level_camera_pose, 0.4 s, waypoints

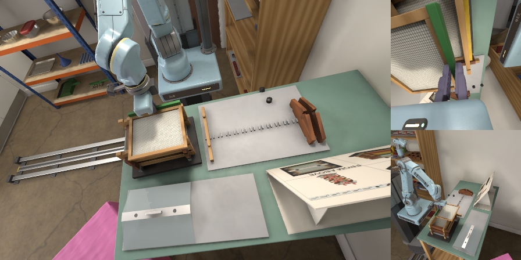R -221 431 350, 1 100 -1, -16 1 99, 9. Base. Camera 650, -16 86 49, 98 19 0
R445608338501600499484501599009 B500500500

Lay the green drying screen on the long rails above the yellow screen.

R435611346501600500483500599000
